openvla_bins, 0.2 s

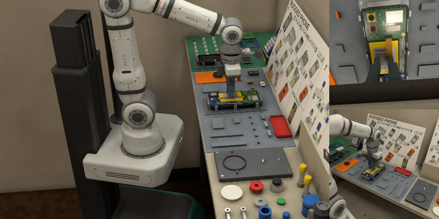R 222 -58 1680, 6 84 55, 4 55 -84, 14. Camera 930, -6 -84 -55

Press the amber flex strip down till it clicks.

128 130 129 128 128 128 32
